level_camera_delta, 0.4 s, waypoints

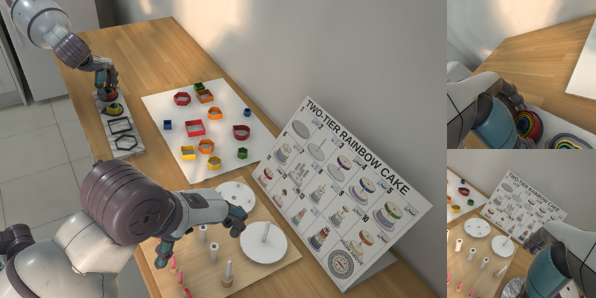R -14 583 352, 0 100 0, 84 0 54, 119, tips 21 -14 152, 30 130 154, 6 130 155. L -381 802 1100, 0 100 1, -16 1 -99, 50, tips 22 -22 153, 34 -93 154, 9 -92 154. Base. Camera 1711, 4 70 71, 100 -6 0

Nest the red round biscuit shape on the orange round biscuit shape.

Rt500500500i500500500 L500504500500500500485t501490499i499506499m500504499 B500500500
